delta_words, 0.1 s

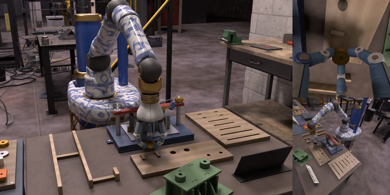R 12 486 934, 0 100 -1, 3 -1 -100, 30, tips 0 -24 146, 20 10 146, -19 11 146. Base. Camera 1388, 0 33 94, 100 0 0

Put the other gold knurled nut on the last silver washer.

R left 15 up 22 away 21 tipaway 1 ccw 9 close 15t500511495i484491492m516491492 B500500500
